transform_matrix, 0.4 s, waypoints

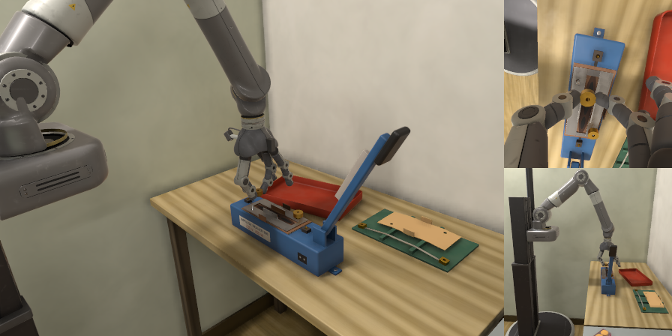R 546 -66 133, 0 0 -100, 100 5 0, 19, tips 0 -23 175, 30 94 176, 0 19 177, -30 95 177. Base. Camera -112 -789 593, 61 69 -38, 72 -68 -8
matrix: -0.046 0.999 0.002 0.546 0.999 0.046 0.001 -0.066 0.001 0.002 -1.000 0.133; gripper: 0.019; thumb: 0.000 -0.023 0.175; index: 0.030 0.094 0.176; middle: 0.000 0.019 0.177; ring: -0.030 0.095 0.177
base: 0.000 0.000 0.000

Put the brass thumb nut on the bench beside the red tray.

matrix: 0.377 0.926 0.002 0.582 0.926 -0.377 0.002 -0.079 0.003 0.001 -1.000 0.133; gripper: 0.004; thumb: 0.000 -0.004 0.168; middle: 0.000 -0.008 0.165; ring: -0.030 0.094 0.177
